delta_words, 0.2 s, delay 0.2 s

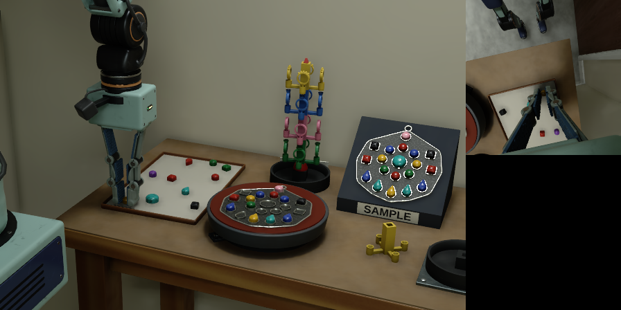R -169 548 1169, 0 100 -1, -95 0 32, 13. Base. Camera 575, 1 38 93, 100 -2 0

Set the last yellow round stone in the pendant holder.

R right 5 up 13 near 2 close 4 B500500500
